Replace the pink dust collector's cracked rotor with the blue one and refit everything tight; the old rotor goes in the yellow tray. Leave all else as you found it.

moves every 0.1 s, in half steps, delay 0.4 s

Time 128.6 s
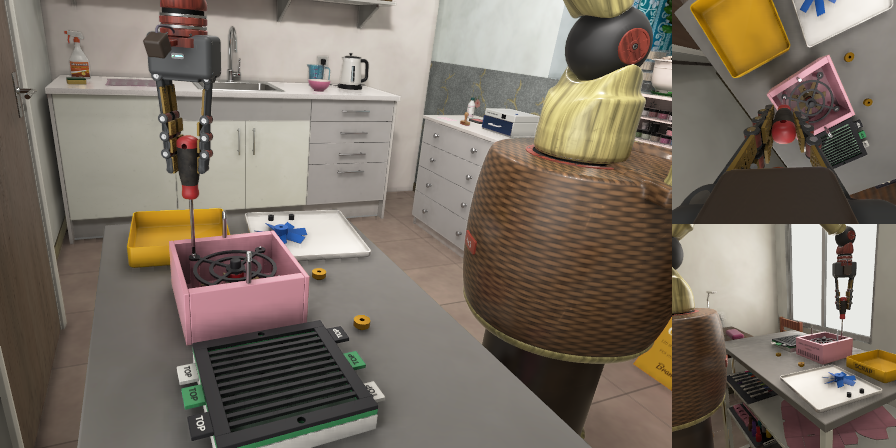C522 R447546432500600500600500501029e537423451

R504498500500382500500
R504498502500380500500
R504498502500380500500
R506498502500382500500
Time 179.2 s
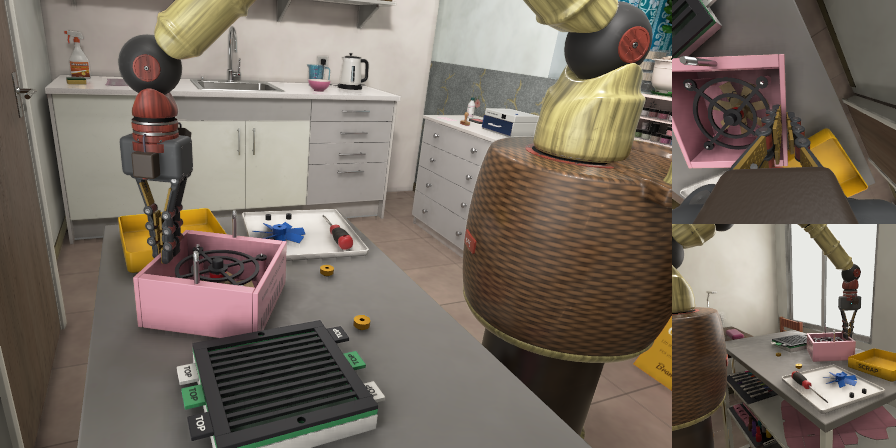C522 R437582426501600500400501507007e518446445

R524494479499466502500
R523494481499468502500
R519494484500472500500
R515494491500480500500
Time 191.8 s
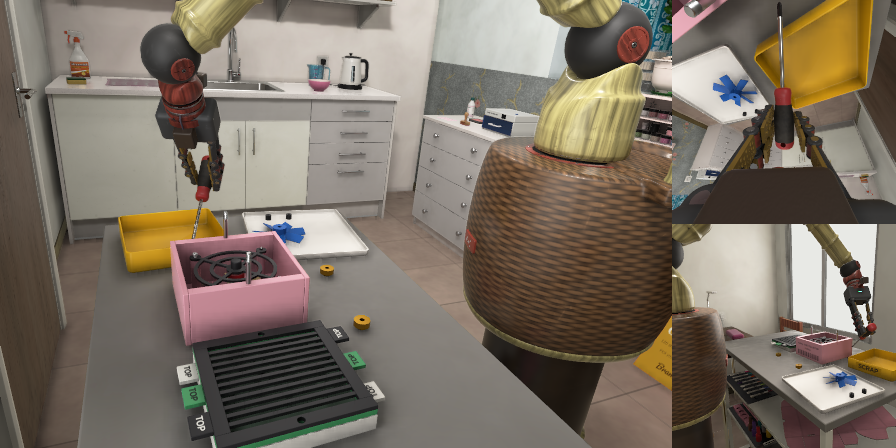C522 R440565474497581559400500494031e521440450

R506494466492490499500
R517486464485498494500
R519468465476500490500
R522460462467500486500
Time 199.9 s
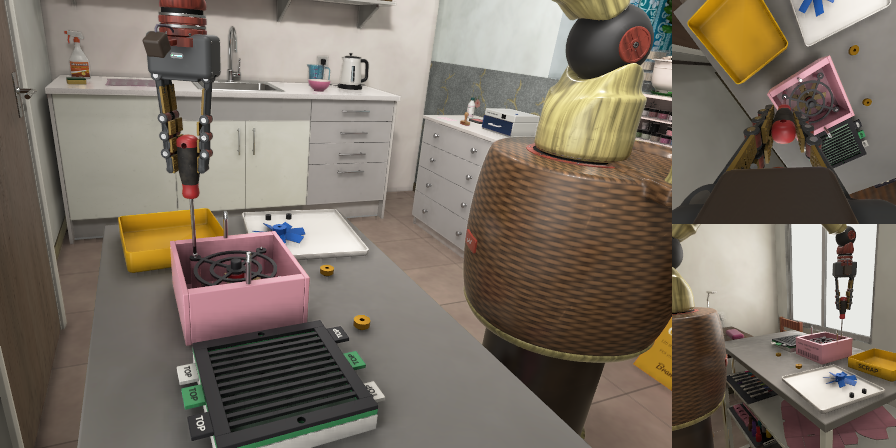C522 R447546432500600500600500496029e535420451

R506502502500442500500
R503496503500504500500
hold
hold
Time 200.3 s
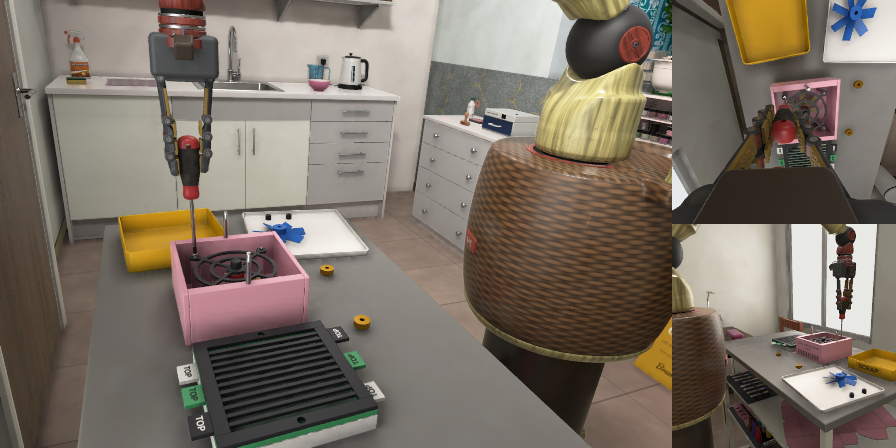C522 R447546432500600500592500539029e535421451

hold
hold
R503496503502508501500
R503496503502516501500
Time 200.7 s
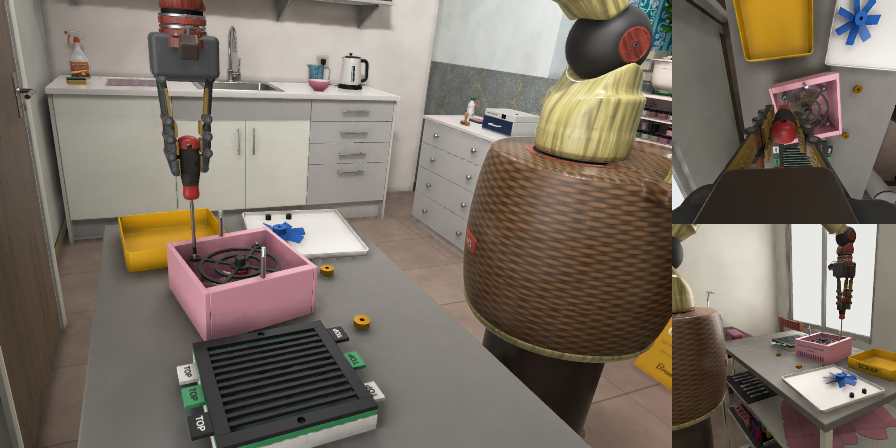C522 R447546432501600499591500541029e535421451

R503496503500518500500
R503498503500518500500
R503498503502520501500
R501498503502520501500
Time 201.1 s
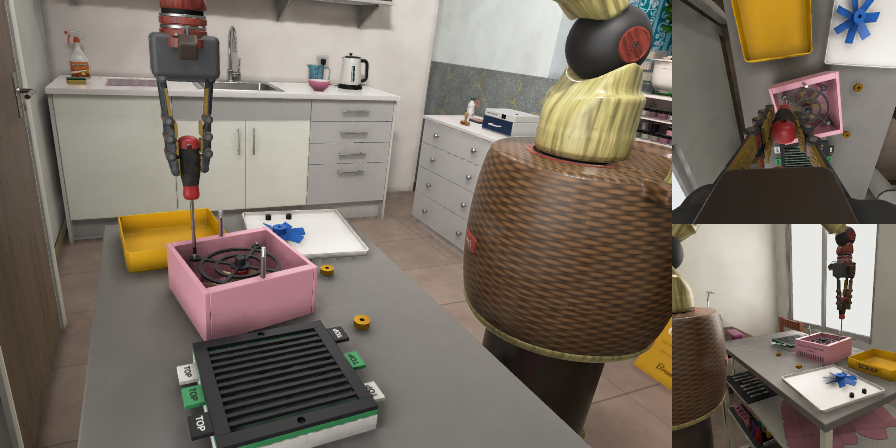C522 R447546432500600499593500537029e535420451

R501498503502520501500
R500498504502518501500
R502498505502510501500
hold
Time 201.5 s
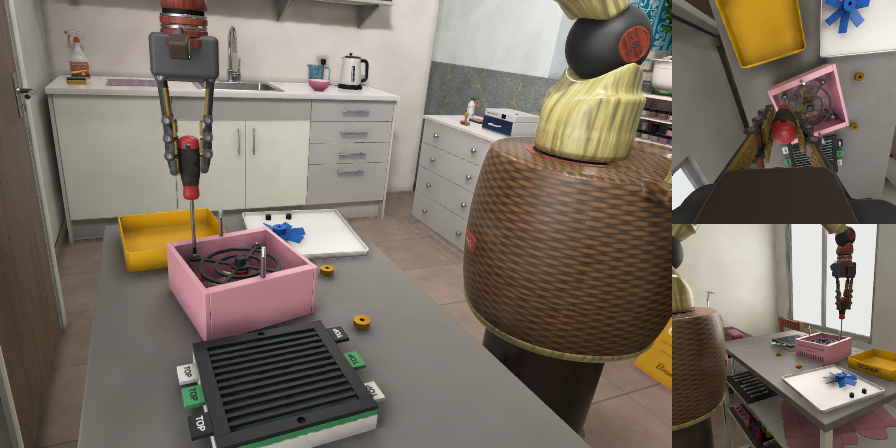C522 R447546432500600499597500523029e535420451

R503498503
R503498503502500501500
hold
R503498503502502501500
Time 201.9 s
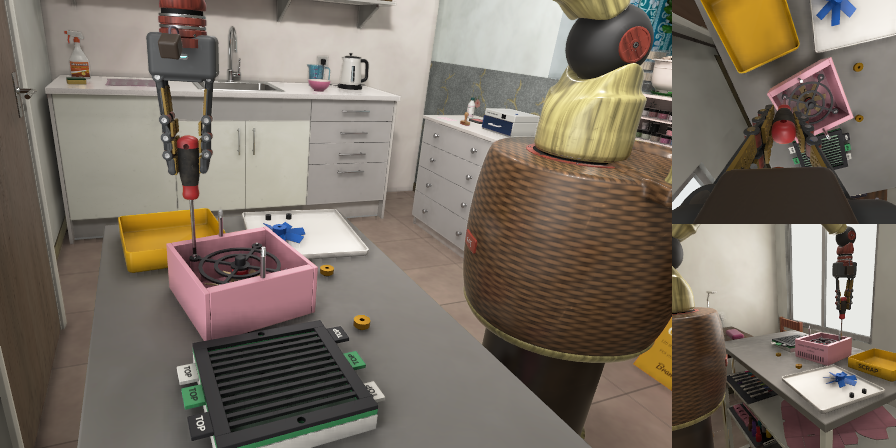C522 R447546432500600499599500513029e535421451

R503498503502514501500
R503498503502524501500
R502498505502530501500
R502498505502530501500
R502498505502530501500
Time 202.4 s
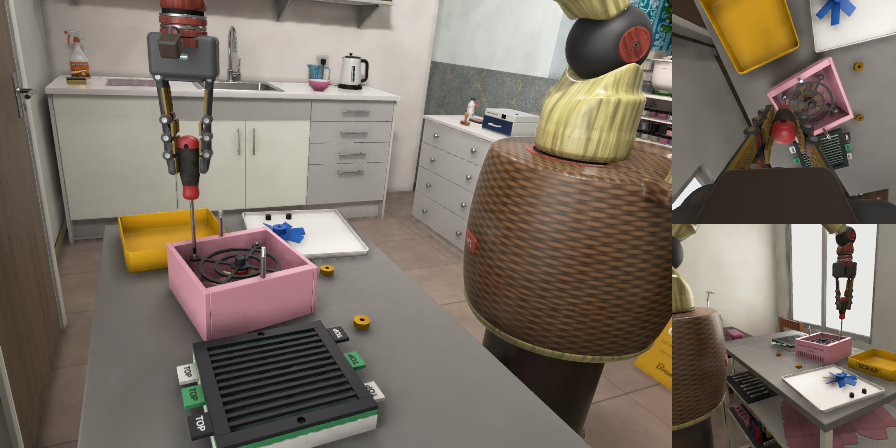C522 R447546432500600499599500511029e535420451

R503498503502530501500
R503498503502532501500
R503498503502532501500
R502498505502530501500
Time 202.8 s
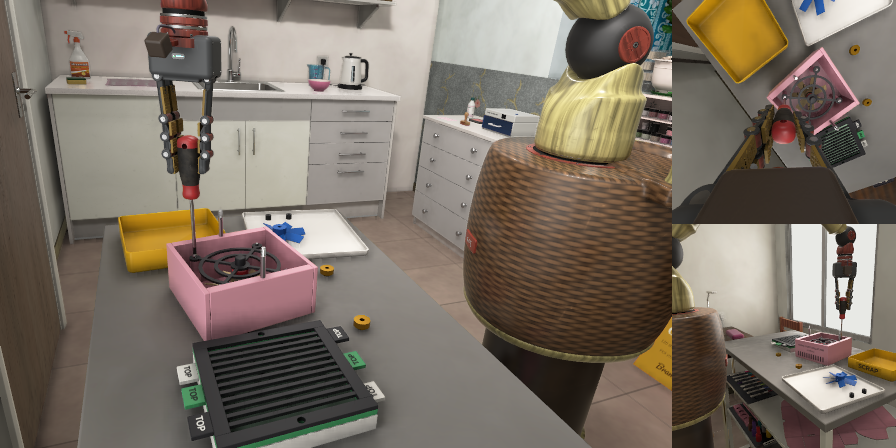C522 R447546432500600499599500489029e535420452

R502498505502530501500
R502500505503530499500
R503500503504530500500
R503500503504530502500
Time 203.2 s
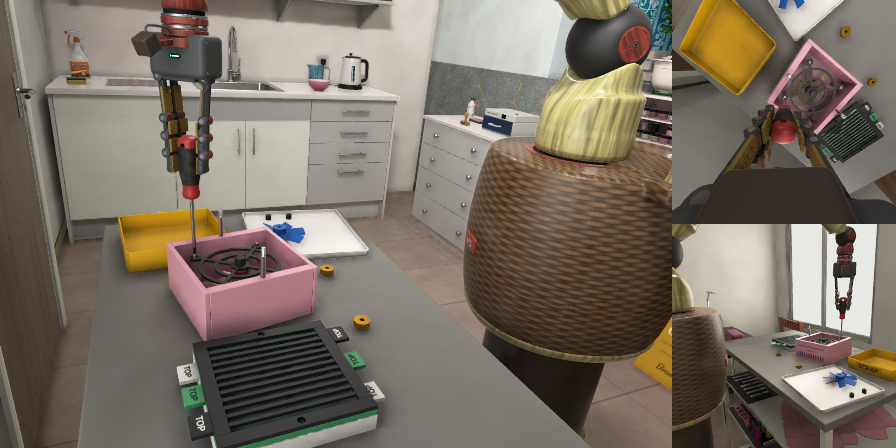C522 R447546432500600499594499466029e535420452

R503500503504530502500
R502500505502530501500
R502500505502530501500
R502500505504530502500
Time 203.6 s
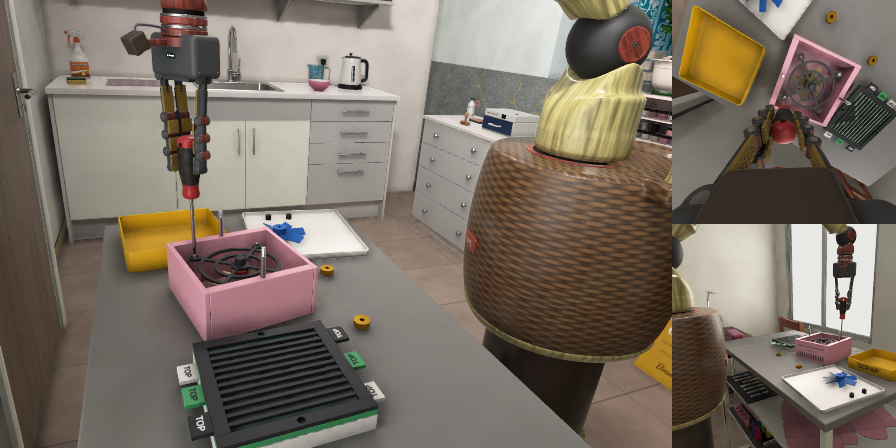C522 R447546433500600499584499445029e535420452

R505500504504528502500
R503500503504518502500
hold
R502500505
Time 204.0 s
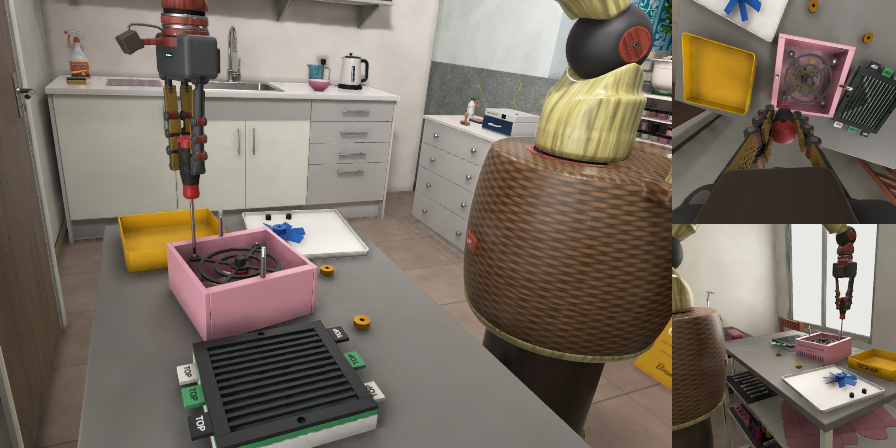C522 R447546433501600498569498428029e535420452

hold
hold
R503500503504476502500
R501500503504454502500
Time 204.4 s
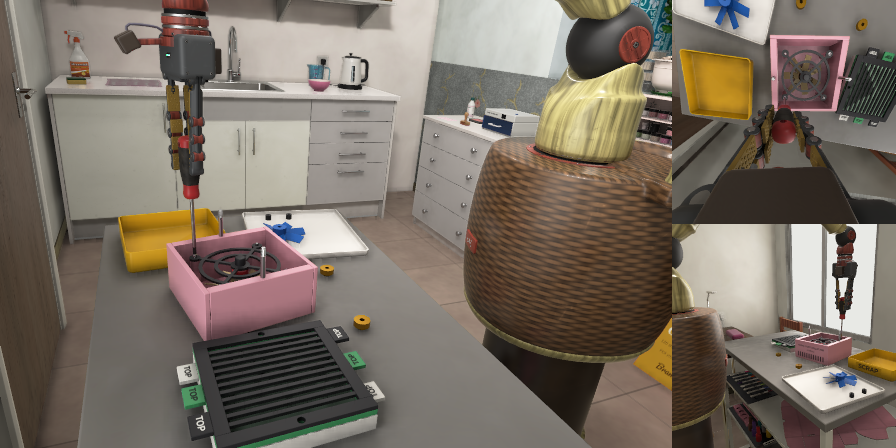C522 R447546433500600498561499421029e535420452

R501498503504444502500
R501498503504442502500
R501498503503442503500
R503498503501444503500
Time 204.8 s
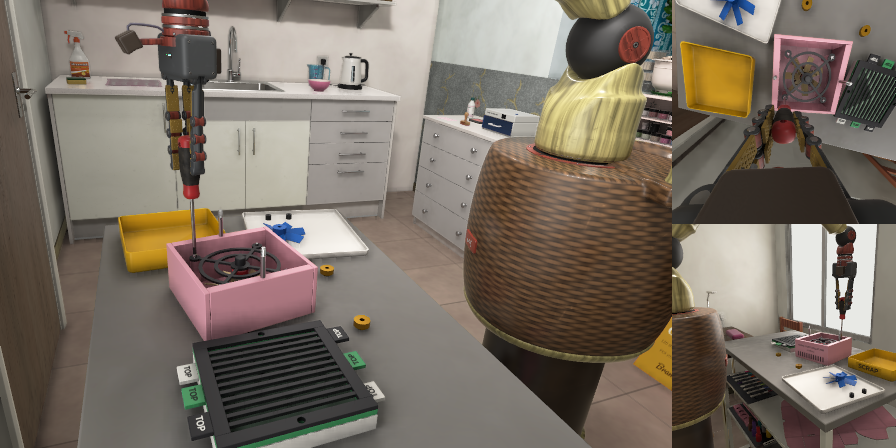C522 R447546433500600498569499428029e535420452

R501498503501444503500
R502498501504442502500
R502498501504442502500
R504498502502446501500
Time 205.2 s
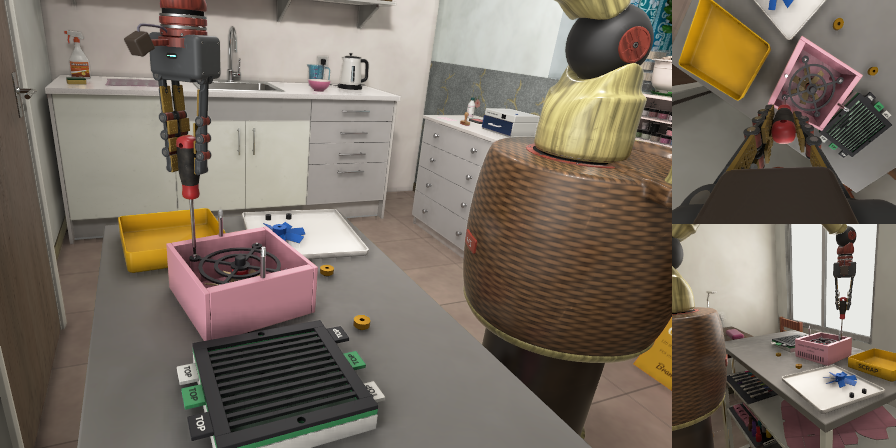C522 R447546432501600499593499462029e535421452

R503498503501460503500
R503498503502474501500
R503498503502480501500
R502498501502482501500
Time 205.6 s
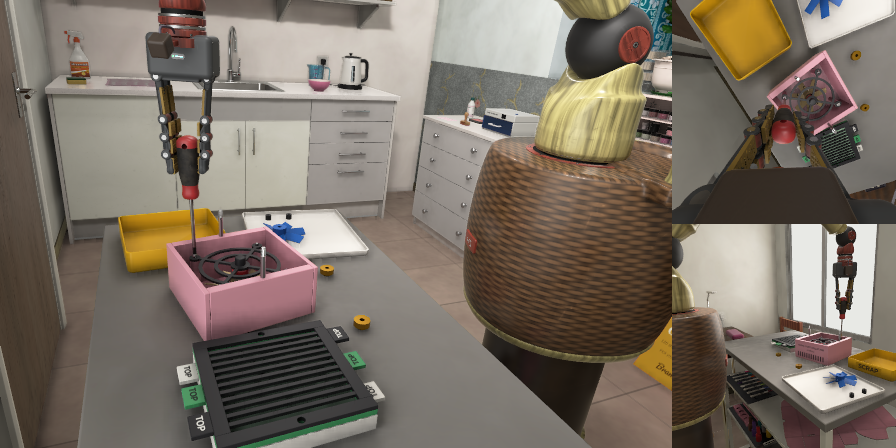C522 R447546432501600499600499504029e535421451

R504498502502482501500
R504498502502482501500
R504498502502482501500
R504498502502482501500
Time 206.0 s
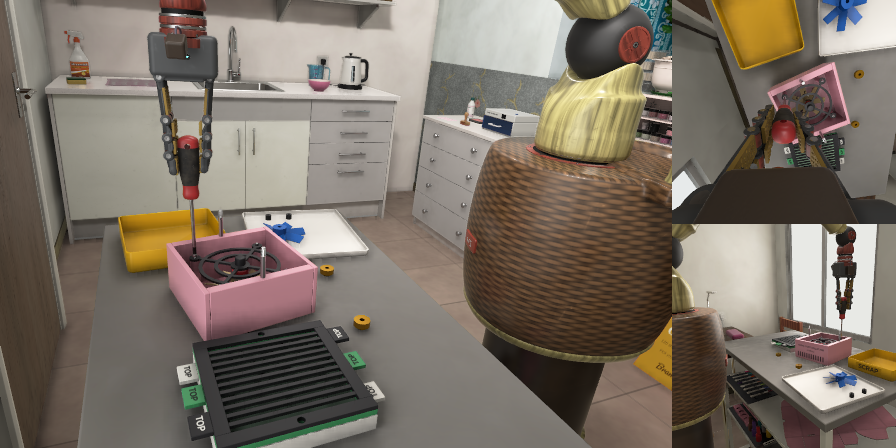C522 R447546432500600499597500524029e535421451

R503498503500480500500
R503498503500480500500
R502498501502482501500
R502498501502482501500
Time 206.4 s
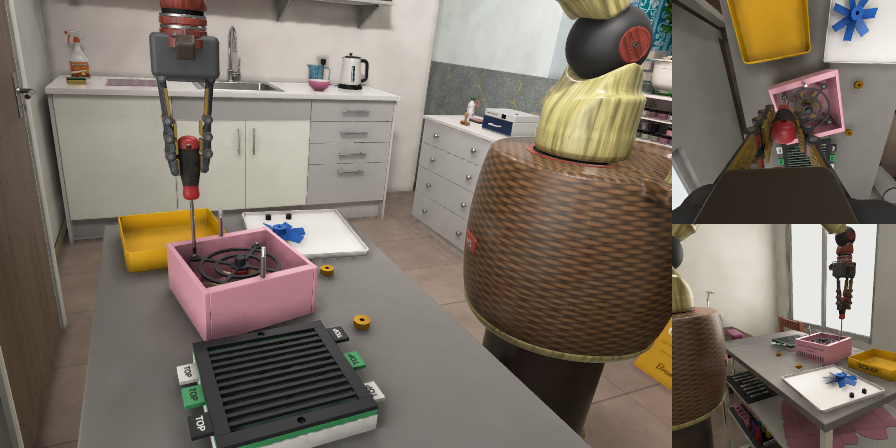C522 R447546432500600499593500537029e535421451

R504498502502482501500
R504498502500482500500
R504498502500482500500
R504498502500482500500
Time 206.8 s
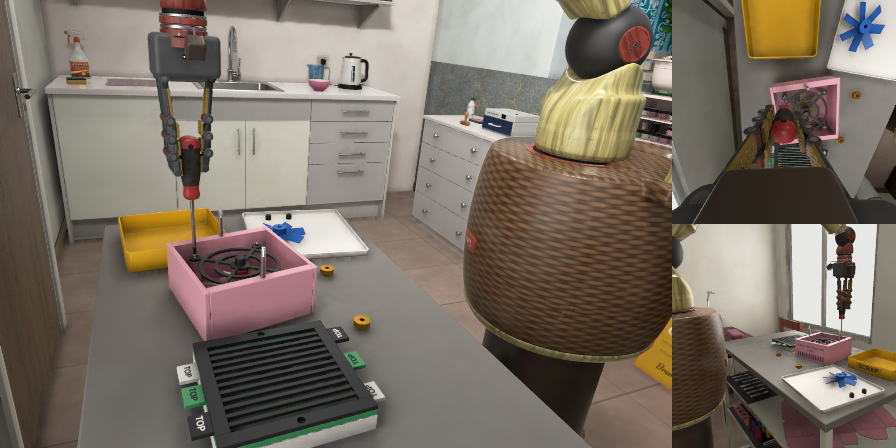C522 R447546432500600500587500550029e535421451

R504498502500482500500
R502498501501482498500
R502498501501482498500
R504498502500482500500
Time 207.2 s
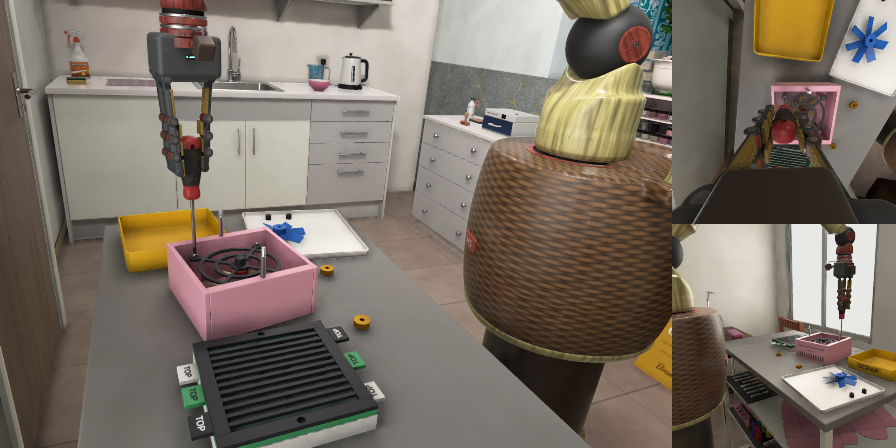C522 R447546432500600500579500561029e535421451

R506498502500482500500
R504498502500482500500
R504498502500482500500
R504498502500482500500
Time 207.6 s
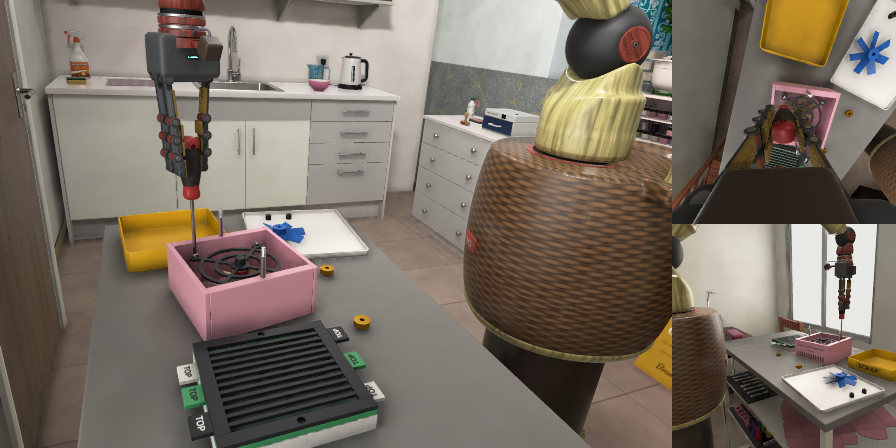C522 R447546431501600500570500572029e535421451

R504498502500482500500
R504498502501482498500
R504498502501480498500
R504498502500480500500
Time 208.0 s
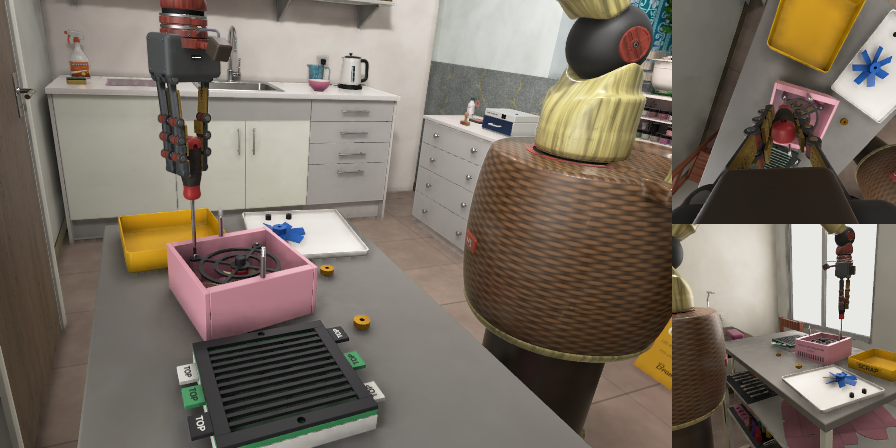C522 R447546431500600500559500581029e535421451

R504498502500482500500
R504498502501484498500
R504498502501490498500
hold
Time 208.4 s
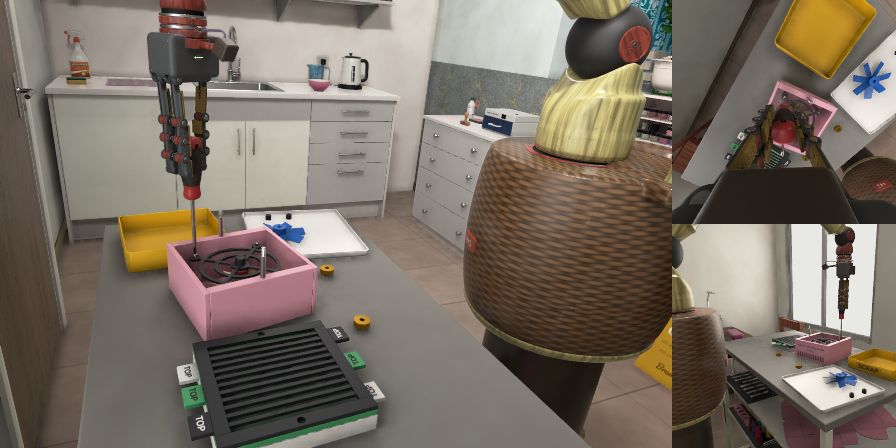C522 R447546431500600500547500588029e535421451

hold
R505486504500504500500
R506472502500512500500
R513462501501538498500
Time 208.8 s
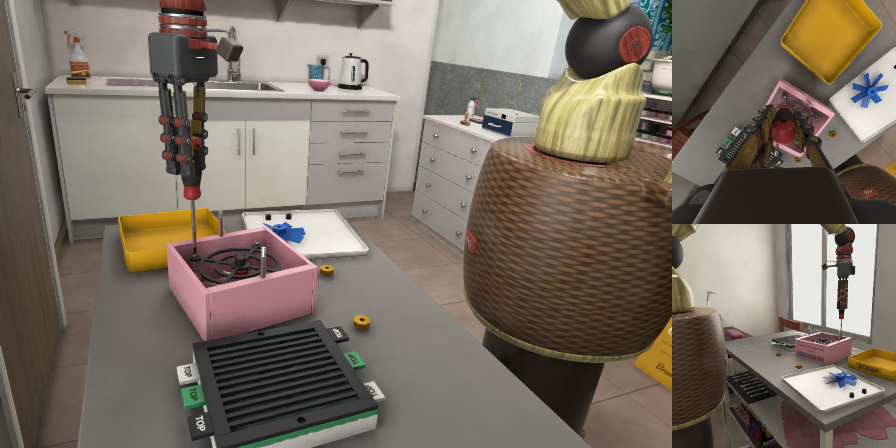C522 R447546431500600500538500592029e535421451

R525464497501568498500
R544476494500586500500
R562484491500594500500
R573492491500600500500
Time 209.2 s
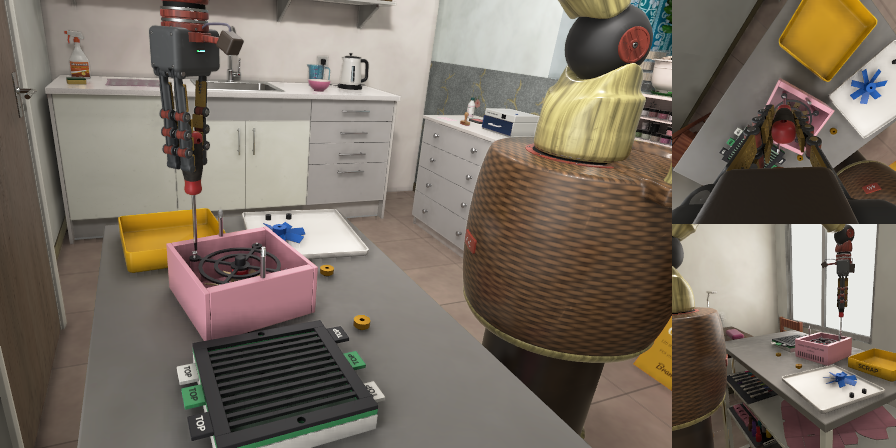C522 R448543431500600500545500589029e537419451

R574494489500604500500
R574494489501604498500
R574494489499606497500
R573494491498606499500
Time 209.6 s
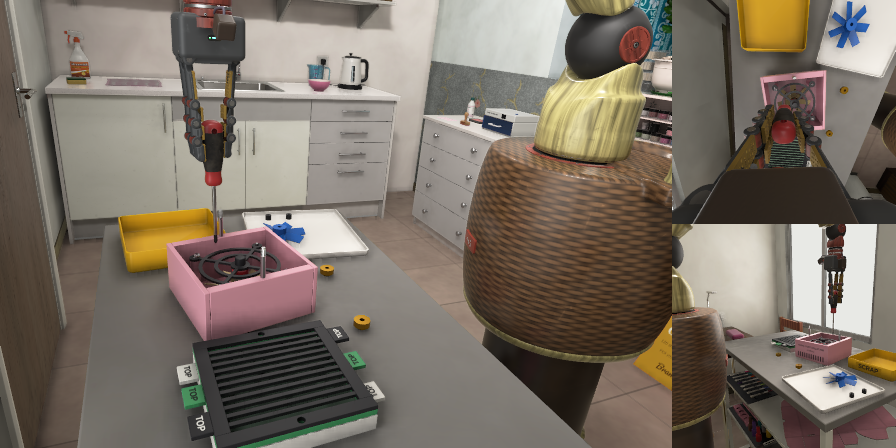C522 R458539430500600500590500543029e544413451

R573494491501602498500
R564494492501588498500
R551496493501570498500
R529498497501540498500
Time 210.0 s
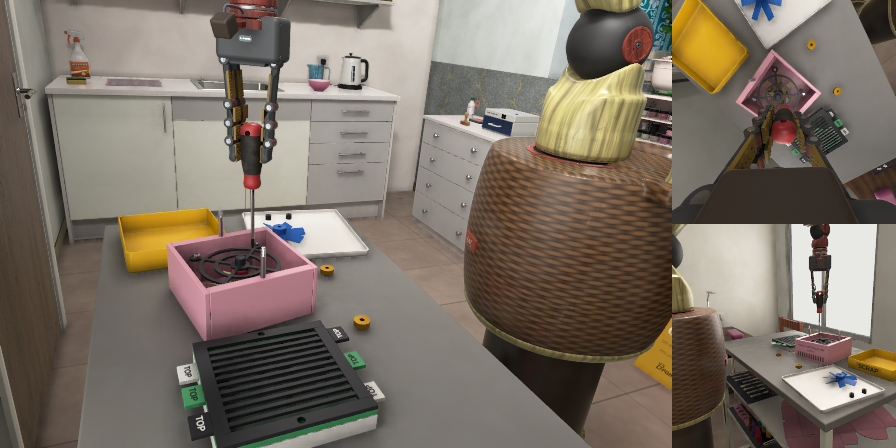C522 R474539427500600500594500466029e554406450

R508496501
R498496504498502499500
hold
hold
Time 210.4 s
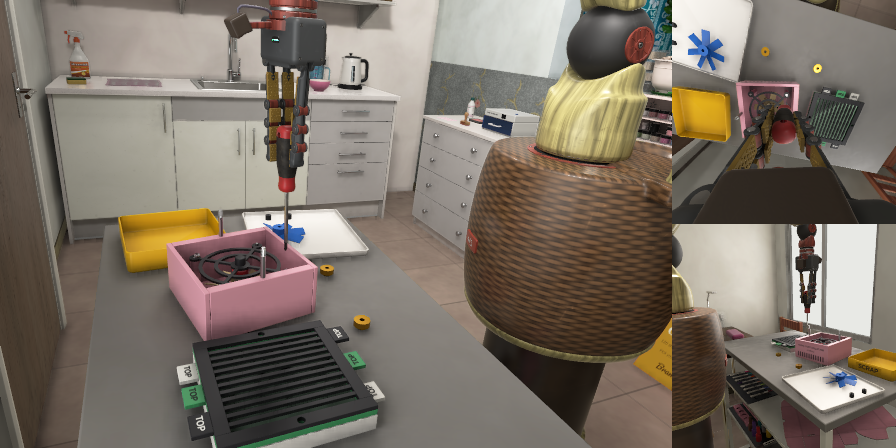C522 R487538425500600501559501419029e562401450

R506508500499504502500
R505522498499508502500
R503528497499508502500
R500526500499506502500
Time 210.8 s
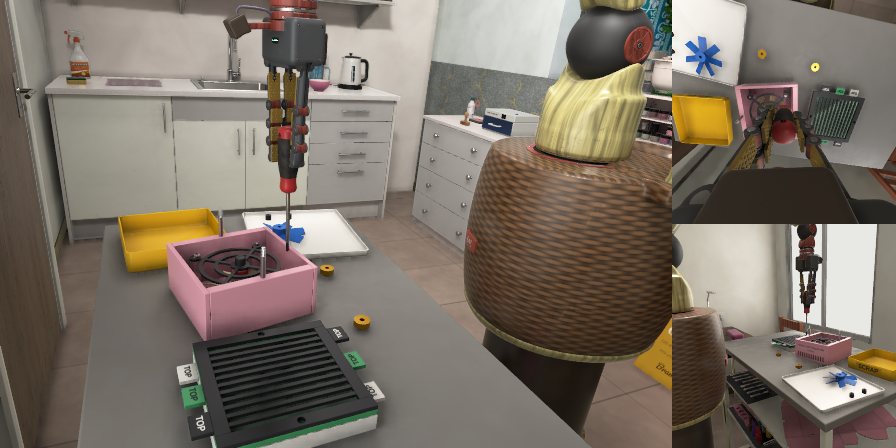C522 R486538425501600500557500418029e562401450

R503520503500504500500
R503514503
R504508502
R504506502
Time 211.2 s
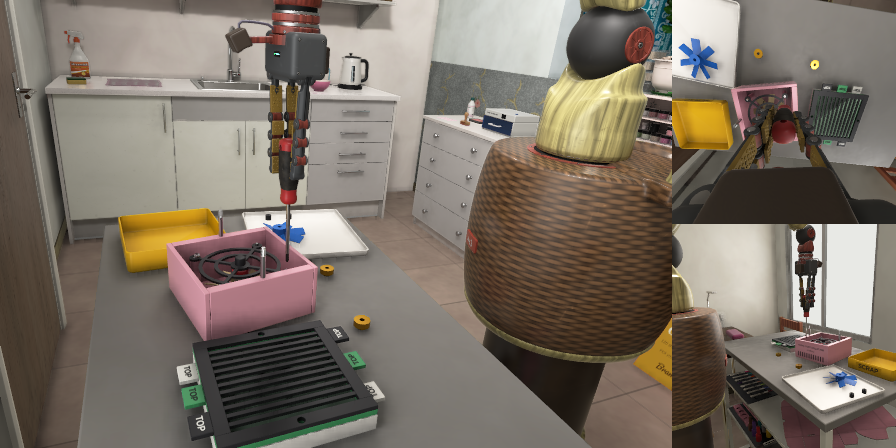C522 R487543424500600500553500415029e561402450

hold
hold
R501504503500476500500
R501504503501452503500
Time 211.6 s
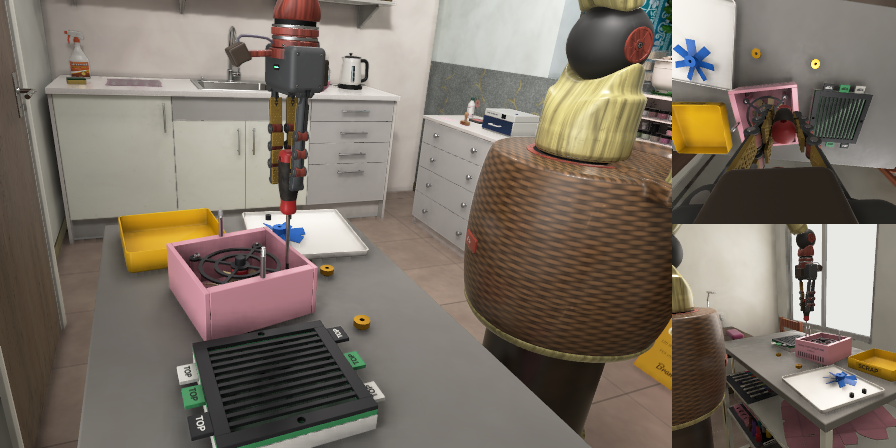C522 R487547425500600500552500414029e559404449

R501504503501442503500
R501504503499436502500
R501504503499416502500
R502504501499392502500
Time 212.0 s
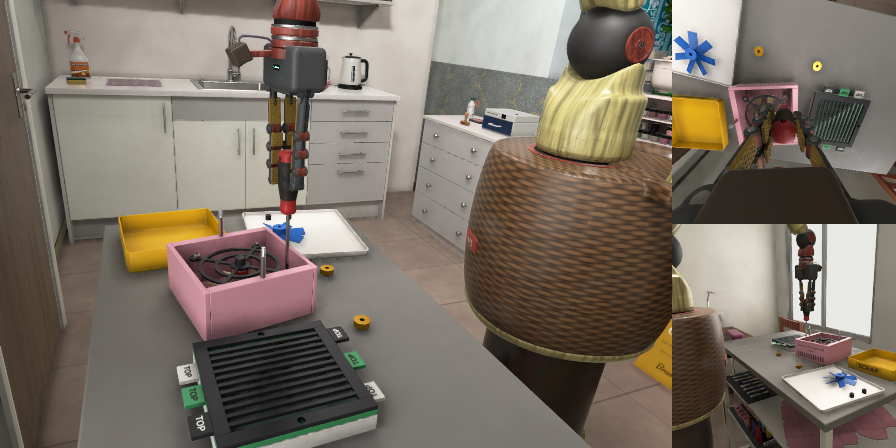C522 R486547424500600500561500421029e558404449

R503504499499382502500
R504502500499380502500
R504502500499378502500
R504502500499378502500
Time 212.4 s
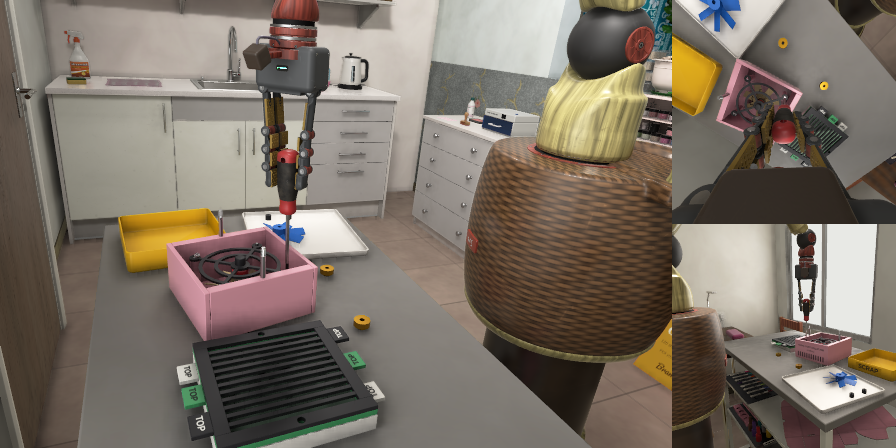C522 R486547424500600500594499466029e558405449

R504502500499380502500
R506502502500380500500
R506502502500378500500
R506502502500378500500
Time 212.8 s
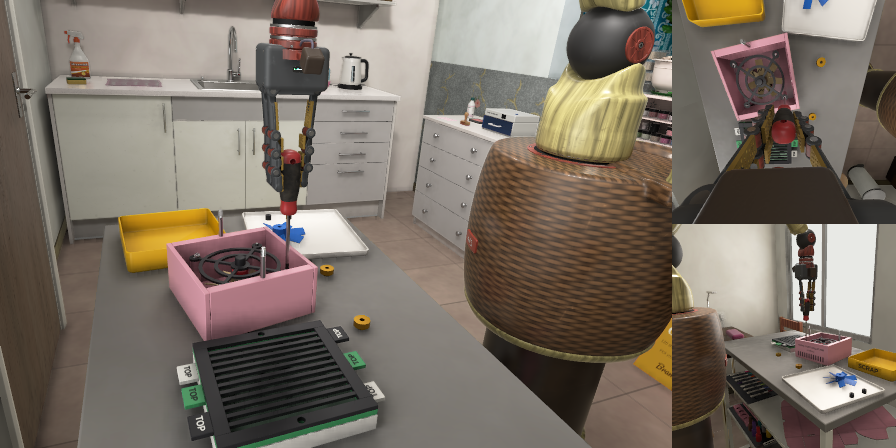C522 R486547424500600500585500553029e558405448

R507502503500380500500
R507502503500380500500
R507502503500378500500
R507502505500378500500
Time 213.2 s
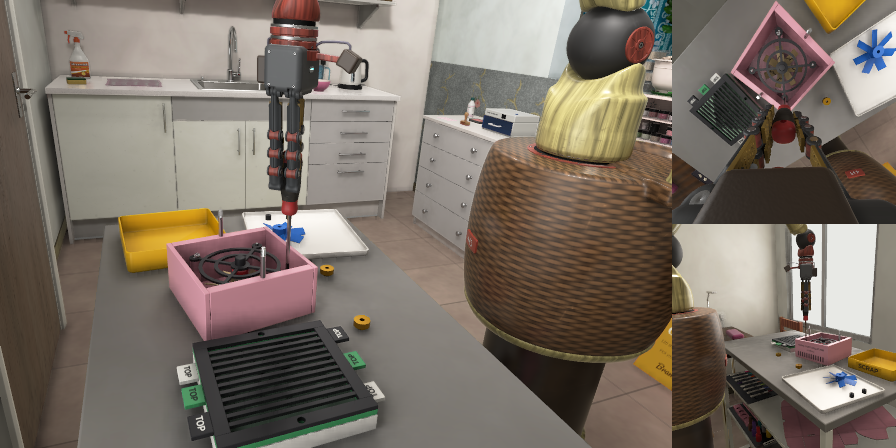C522 R486547423500600500512500599029e558405448

R507502505502380501500
R505502504502380501500
R505502504502378501500
R504502506502378501500
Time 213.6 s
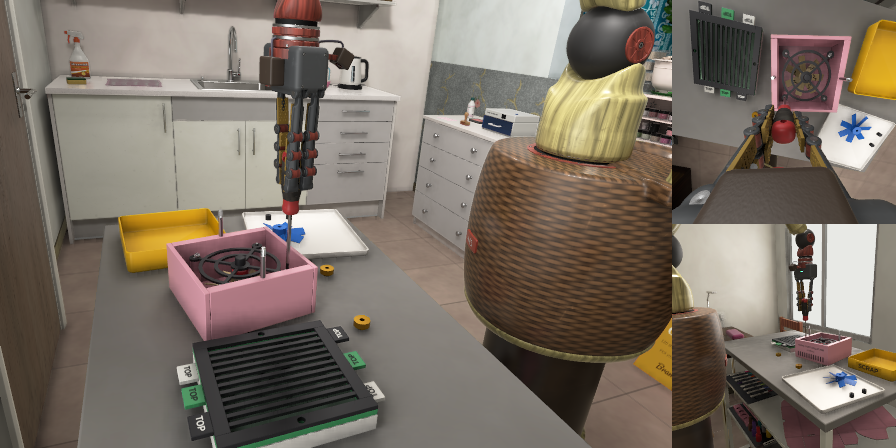C522 R487547423500600500430500571029e559405448

R504502506502380501500
R504502506502380501500
R502502505502378501500
R502502505502378501500
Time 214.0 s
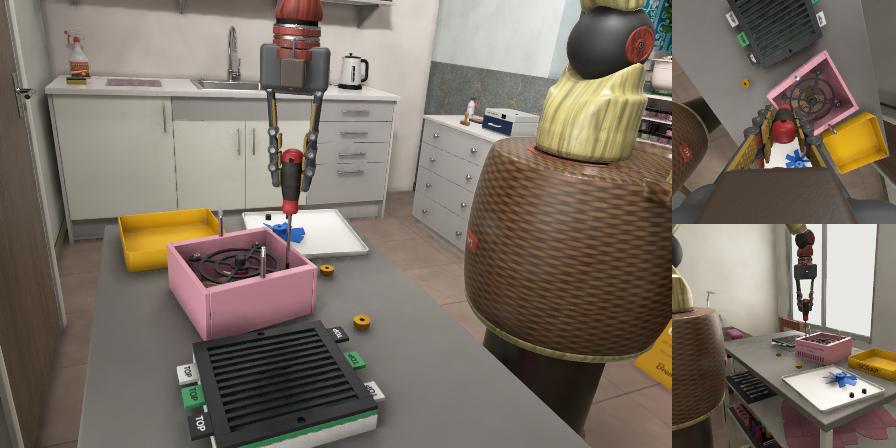C522 R487547424500600500401500489029e559405449

R502502505501380503500
R502502505501388503500
R500502504502428501500
hold
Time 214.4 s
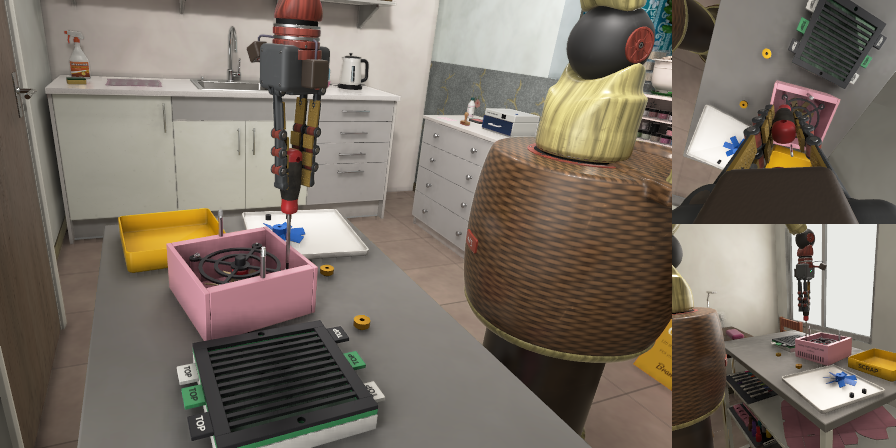C522 R487547424500600500447500415029e559405449

hold
hold
R505494504
R503488503501506503500
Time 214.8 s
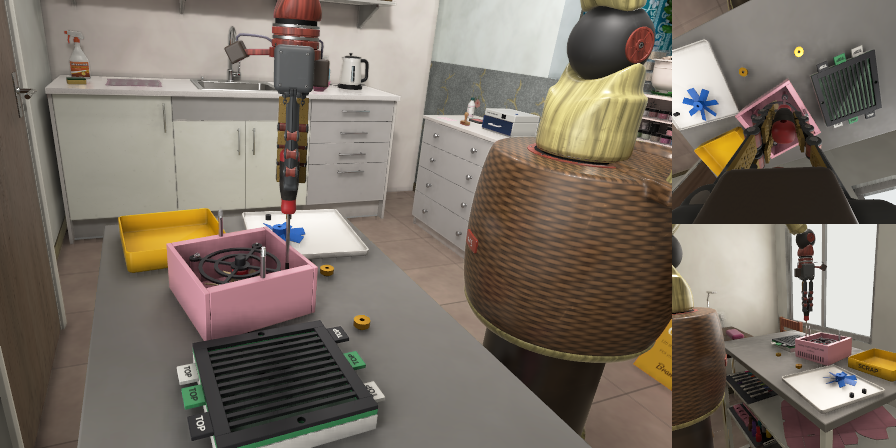C522 R487547424500600500508500400029e559405449

R503486503502548501500
R506492502500594500500
R506496500500616500500
R504496500500618500500
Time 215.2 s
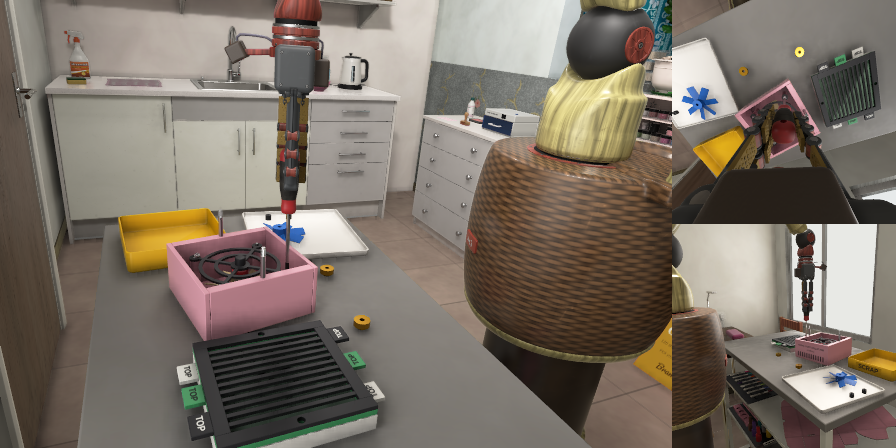C522 R487546425500600500508500400029e559405449

R503496499500618500500
R503498499500620500500
R504496502500620500500
R504496502498618499500
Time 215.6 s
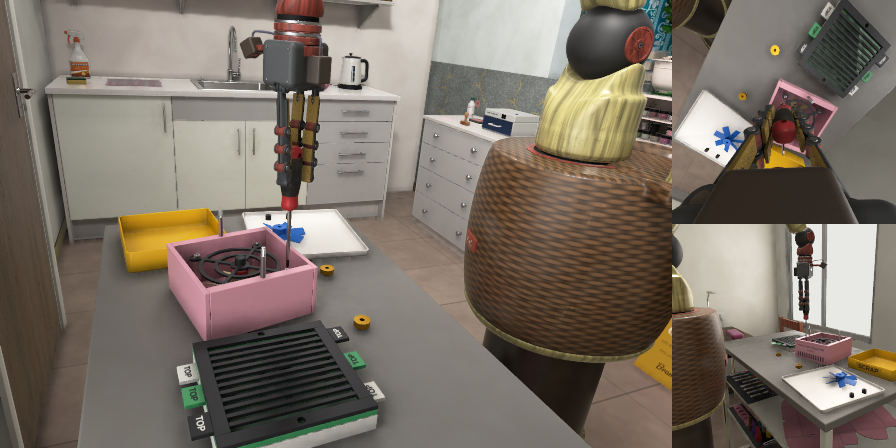C522 R487545425500600501443500418029e560404449

R502496501498618499500
R500496500500620500500
R500496500500620500500
R500498500500620500500
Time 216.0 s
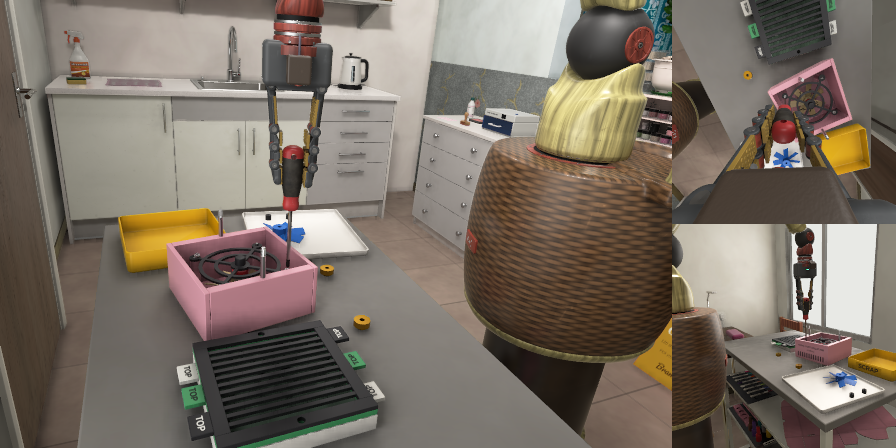C522 R487545424500600501400500493029e560404449

R500496500500618500500
R501496503500618500500
R501496503498620499500
R501496503498620499500
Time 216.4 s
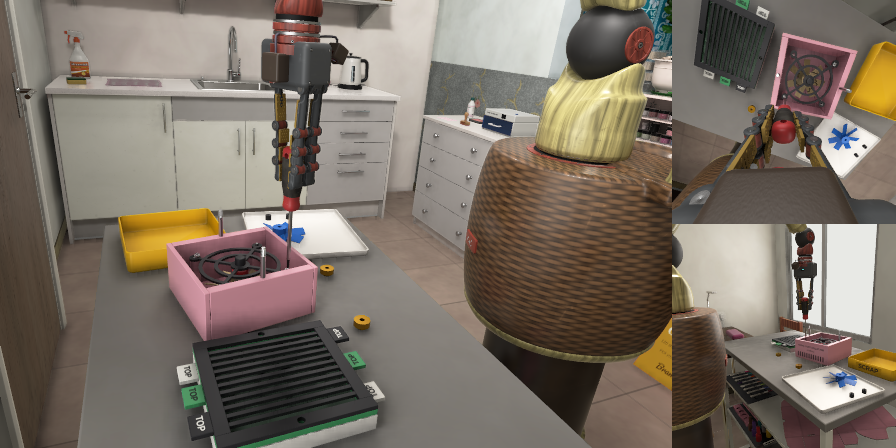C522 R487545424500600500433500574029e560404449

R500496504500620500500
R500496504500618500500
R500496504500618500500
R500496504500620500500
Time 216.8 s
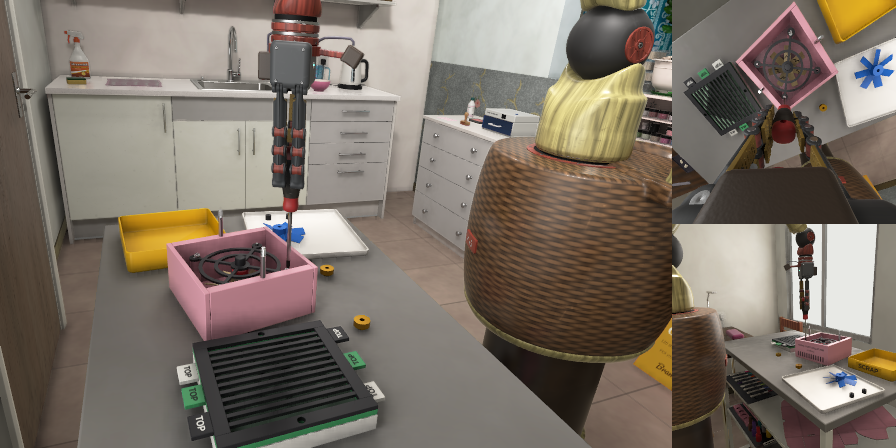C522 R487545423500600500516500599029e560404449

R502498505500620500500
R503498503500612500500
R503504503500570500500
R503508503500516500500
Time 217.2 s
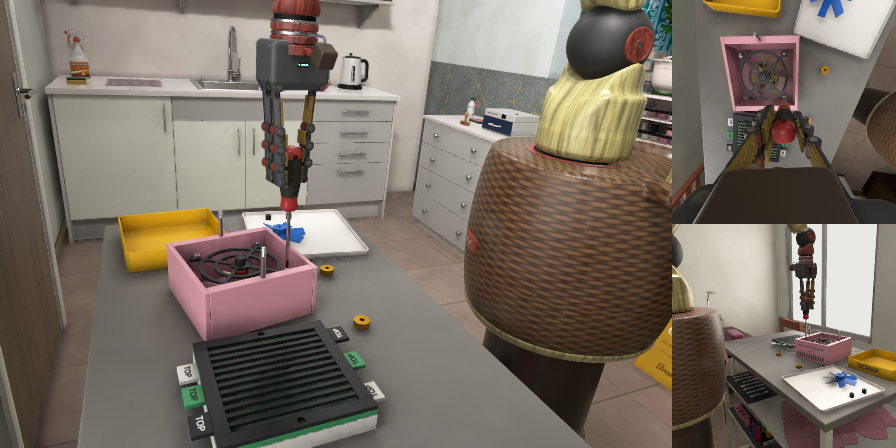C522 R486545424500600500587500549029e560404449

R502506501499454502500
R502502501499406502500
R503502499500384500500
R503502499500378500500
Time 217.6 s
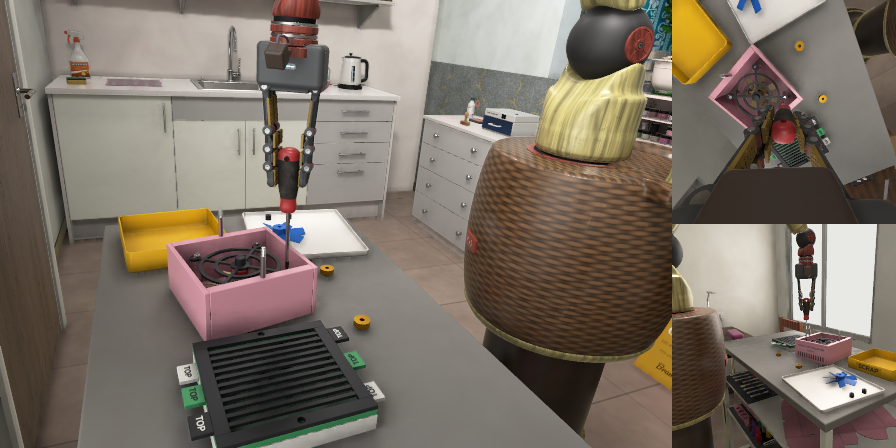C522 R486546424500600500599500487029e560405449

R504500500500378500500
R506500502499380502500
R506500502500380500500
R506500502500378500500
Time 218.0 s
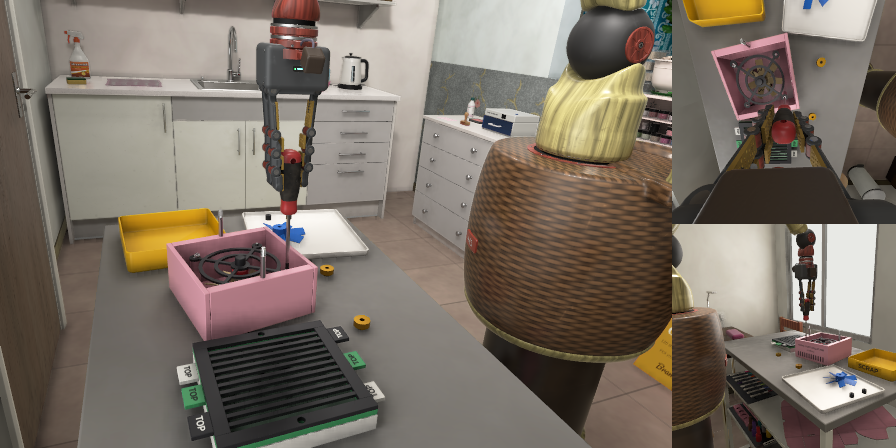C522 R486547424500600500585500553029e559405449

R506500502500378500500
R506500502500378500500
R506500502500378500500
R506500502500380500500
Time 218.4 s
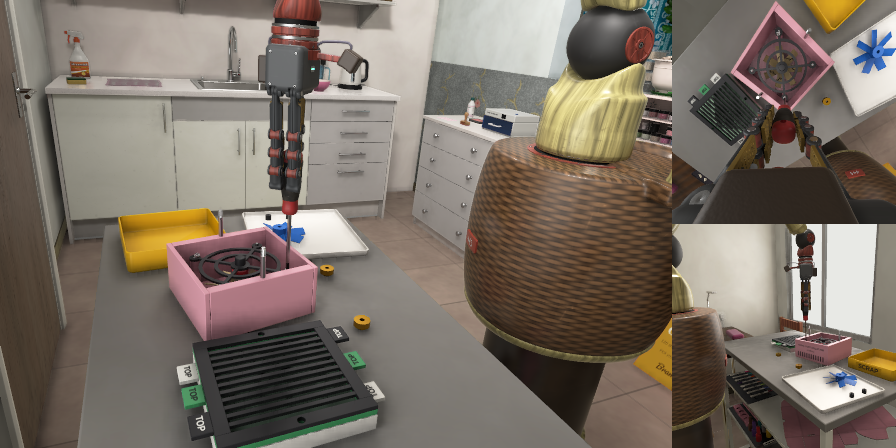C522 R487547423500600500512500599029e559405449

R505500504502380501500
R505500504502378501500
R504500506502378501500
R504500506502378501500
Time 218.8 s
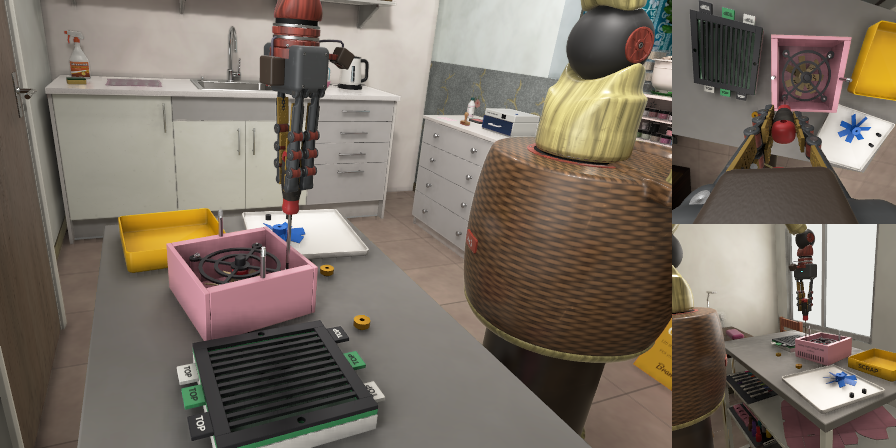C522 R487547424500600500429500571029e560405449

R504500506502380501500
R502500505502380501500
R502500505502378501500
R502500505502378501500
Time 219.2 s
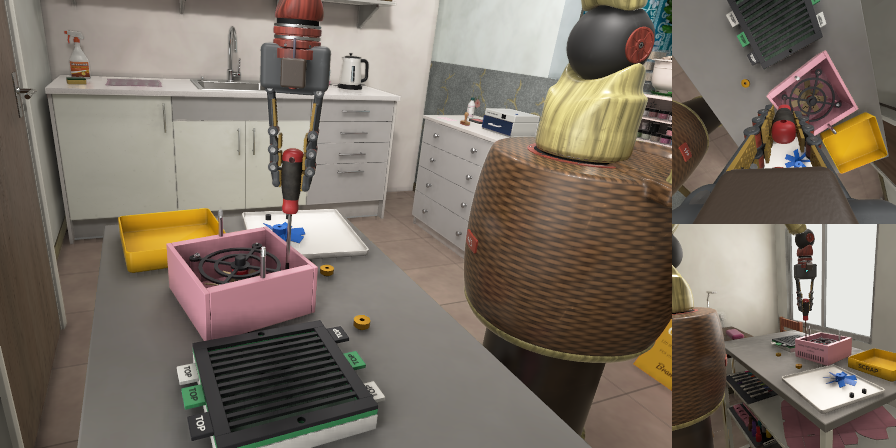C522 R487547424500600500401500489029e560405449

R500500504502378501500
R500500504502388501500
R500500504501430503500
R502500505499472502500
